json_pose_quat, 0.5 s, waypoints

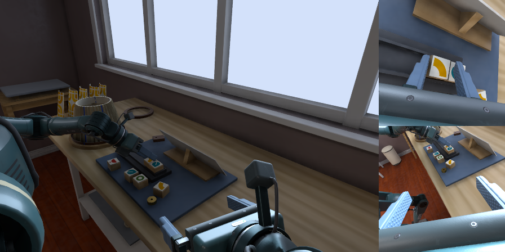R 332 -307 224, 27 88 -40, 95 -31 -2, 110. L 503 113 67, 65 -27 -71, -2 -94 34, 42. Base. Camera 128 -500 502, 62 67 -41, 74 -68 0
{"right": {"position": [0.332, -0.307, 0.224], "rotation": [0.330, -0.679, -0.487, -0.439], "gripper": 0.110}, "left": {"position": [0.503, 0.113, 0.067], "rotation": [0.167, 0.923, 0.050, 0.343], "gripper": 0.042}, "base": [0.000, 0.000, 0.000]}

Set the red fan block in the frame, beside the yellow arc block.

{"left": {"position": [0.475, 0.150, 0.094], "rotation": [0.118, 0.964, 0.019, 0.236], "gripper": 0.049}}
